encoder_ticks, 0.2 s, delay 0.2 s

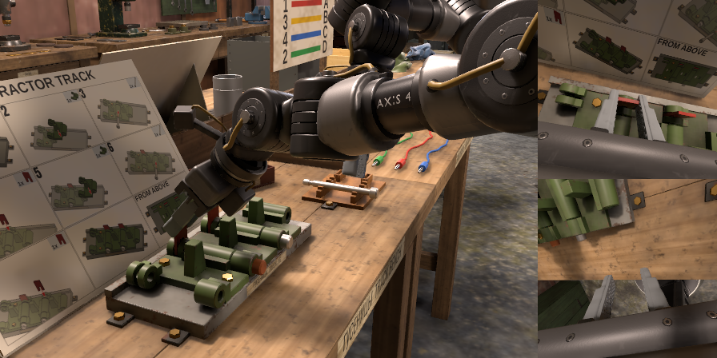R joints 5 31 -24 114 -84 -48 142, 339 -198 117, 14 33 -93, -37 -86 -36, 36. L joints 24 -8 -51 57 8 -41 24, 582 -77 76, 61 -27 -74, -40 -92 0, 25. Torso joints 945. Base. Camera 427 618 380, 5 -94 -33, -100 -5 0
2103,2396,1776,3341,1097,1507,3664,36,2322,1959,1468,2696,2143,1584,2316,25,945,0,0,2048

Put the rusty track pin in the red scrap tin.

2219,2373,1619,3265,1177,1499,3695,36,2305,2018,1508,2885,2104,1451,2303,10,945,0,0,2048
